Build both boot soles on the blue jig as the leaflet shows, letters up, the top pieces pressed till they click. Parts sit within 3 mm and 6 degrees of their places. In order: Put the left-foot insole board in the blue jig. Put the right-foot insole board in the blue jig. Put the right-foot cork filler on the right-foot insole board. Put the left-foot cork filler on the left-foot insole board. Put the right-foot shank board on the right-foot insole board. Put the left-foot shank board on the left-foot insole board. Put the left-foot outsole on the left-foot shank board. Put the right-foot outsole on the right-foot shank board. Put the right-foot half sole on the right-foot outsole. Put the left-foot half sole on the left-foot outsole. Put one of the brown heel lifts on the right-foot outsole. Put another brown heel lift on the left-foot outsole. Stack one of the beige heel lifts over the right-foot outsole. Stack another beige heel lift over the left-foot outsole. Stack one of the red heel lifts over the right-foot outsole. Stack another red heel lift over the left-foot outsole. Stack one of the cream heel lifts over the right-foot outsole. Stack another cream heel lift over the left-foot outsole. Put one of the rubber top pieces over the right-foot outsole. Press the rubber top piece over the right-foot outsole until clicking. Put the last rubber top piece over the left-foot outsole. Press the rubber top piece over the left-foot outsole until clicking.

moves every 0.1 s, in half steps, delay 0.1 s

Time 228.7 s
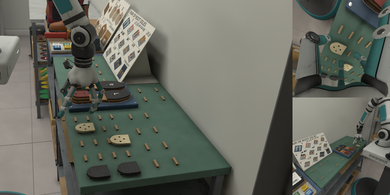C525 R455641523500600501597501478079t500452647i613464629m528538647r472539646l387463629e396495533

R508532460497536500500
R503528477499522499500
R501520490499512499500
R500508497499506499500
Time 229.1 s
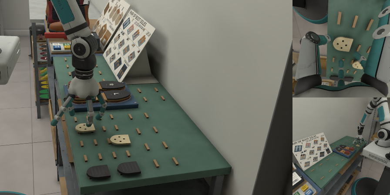C525 R456647516500600500590500456079t500452647i613464629m528538647r472539646l387463629e403499529

hold
hold
hold
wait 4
R499508499500498500500
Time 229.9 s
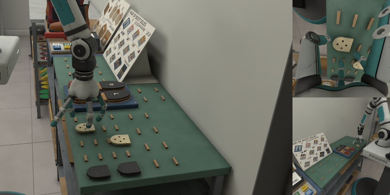C525 R457648515500600500588500453079t500452647i613464629m528538647r472539646l387463629e404499529

R499516499500496500500
R499522499500492500500
R499524499500492500500
R497526500
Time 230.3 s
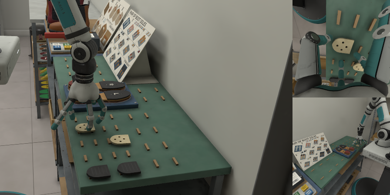C525 R457650515500600500589500455079t500452647i613464629m528538647r472539646l387463629e406501528

R499522499501498499500
R499514499
R499508499500500500500
hold
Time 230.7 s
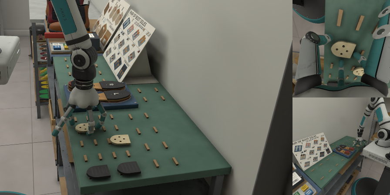C525 R457656515500600500591500458079t500452647i613464629m528538647r472539646l387463629e410503527

hold
hold
Rt500515500i499500500m496495500r509487501l501500500
hold
